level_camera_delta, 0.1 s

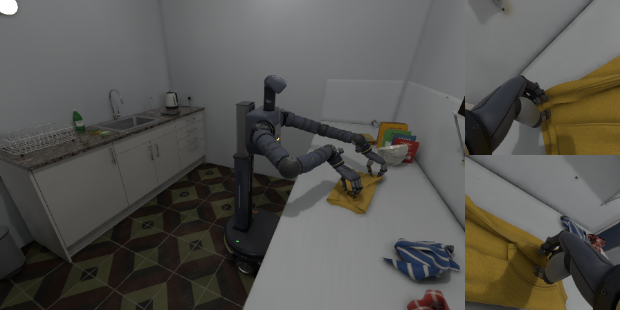R 588 599 891, 13 99 -10, 65 -16 -74, 29, tips 16 24 124, 22 67 125, 4 69 125, -13 67 122, -28 71 109. L 824 612 1070, 10 99 -7, -79 12 60, 21, tips 15 -29 124, 22 -64 125, 3 -64 125, -12 -64 121, -28 -70 110. Base. Camera 1525, -1 41 91, 100 1 0

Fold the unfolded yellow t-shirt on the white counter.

R509498493505494508502t500500500i499502500m500501500r500503500l500501500 L502499495507500509508t500504500i499495500m501495500r500495500l500499500
